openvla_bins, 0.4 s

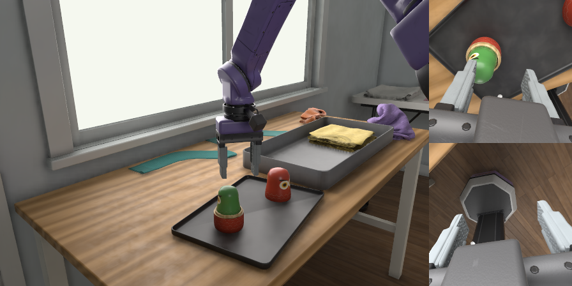R 562 -129 787, 2 95 30, 94 -12 32, 94. L 56 61 760, 2 95 30, 99 -7 16, 62. Base. Camera 418, -2 -95 -30

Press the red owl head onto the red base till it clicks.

128 128 128 128 128 128 255 178 113 177 128 128 128 209 128 128 128
